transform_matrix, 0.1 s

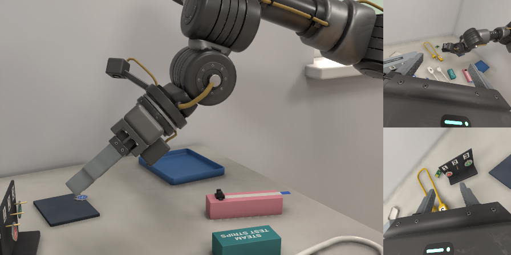R 684 -349 116, 70 -34 -62, -61 -74 -29, 60. L 486 -5 360, 53 -77 -34, -83 -56 -1, 110. Base. Camera 1040 210 364, -68 -69 -26, -71 70 0
right matrix: 0.360 -0.613 0.703 0.684 -0.584 -0.736 -0.342 -0.349 0.727 -0.288 -0.623 0.116; gripper: 0.060
left matrix: 0.185 -0.825 0.534 0.486 -0.288 -0.565 -0.773 -0.005 0.940 -0.011 -0.342 0.360; gripper: 0.110
base: 0.000 0.000 0.000

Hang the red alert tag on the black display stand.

right matrix: 0.380 -0.618 0.688 0.680 -0.589 -0.735 -0.335 -0.346 0.713 -0.278 -0.644 0.120
left matrix: 0.185 -0.825 0.534 0.487 -0.289 -0.565 -0.773 -0.005 0.939 -0.011 -0.343 0.359
